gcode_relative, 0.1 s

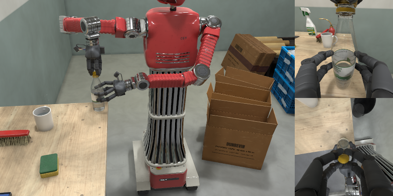R 372 -444 217, 0 0 -100, -99 14 0, 0, tips 20 -8 145, 18 8 145, -18 8 145, -18 -10 145. L 373 -442 99, 5 -97 -23, -100 -5 0, 50, tips 18 33 146, 18 -33 146, -18 -34 146, -18 34 146. Camera 1549 -323 790, -84 10 -53, 11 99 1

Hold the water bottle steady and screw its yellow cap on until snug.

T1 G91 G1 X0.1 Y0.3 Z-0.1 A-0.2 B-0.2 C2.1 S15.3
T1 M100 (thumb) 0.0 -6.9 2.0
T1 M100 (index) 0.0 8.4 2.6
T1 M100 (middle) 0.0 8.7 2.6
T1 M100 (ring) 0.0 -7.7 2.6
T2 G91 G1 X0.0 Y0.0 Z0.0 A0.0 B0.0 C0.0 S35.2
